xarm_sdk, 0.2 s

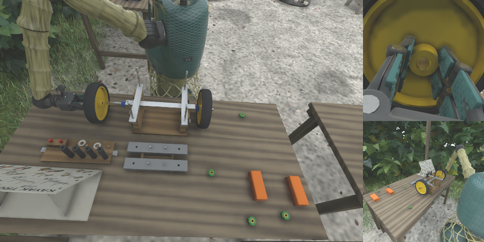R 434 -587 110, 35 94 0, 94 -35 0, 33. Base. Camera 1074 -408 768, -52 25 -82, 33 94 8
arm.set_servo_cartesian([433.9, -587.0, 110.1, 41.4, -89.8, -151.8])
arm.set_gripper_position(253)
base.move(0.0, 0.0, 0.0)

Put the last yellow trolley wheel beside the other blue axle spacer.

arm.set_servo_cartesian([434.2, -583.0, 111.4, -6.5, -89.6, -103.8])
arm.set_gripper_position(163)
